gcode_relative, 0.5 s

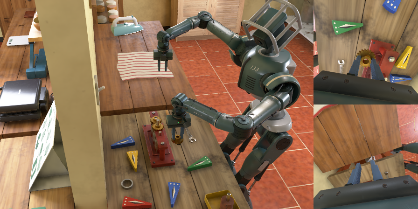R 505 -334 220, 1 0 -100, -99 13 -1, 28. L 533 198 147, 0 1 -100, 100 0 0, 29. Base. Camera 876 1459 1269, -15 -80 -58, -98 18 1

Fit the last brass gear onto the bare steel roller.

T2 G91 G1 X66.4 Y-44.3 Z28.9 A0.0 B0.0 C0.0 S0.0
